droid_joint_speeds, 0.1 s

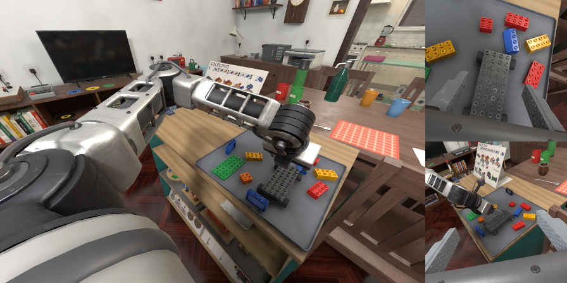R joints 65 67 -15 136 -74 66 13, 340 -134 381, 51 77 -38, 85 -53 4, 110. L joints 98 43 -99 121 -124 81 87, 485 146 128, 60 5 -80, 8 -100 0, 78. Torso joints 322. Base. Head 46 36. Camera 101 63 430, 56 58 -59, 72 -70 0

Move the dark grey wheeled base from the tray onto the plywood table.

[0.09, -0.04, -0.03, -0.04, 0.01, 0.05, 0.02, 0.00, -0.02, -0.05, -0.20, -0.11, -0.13, -0.18, 0.06, 0.29, -0.015, 0.000, 0.000, 0.00, 0.00, 0.00]
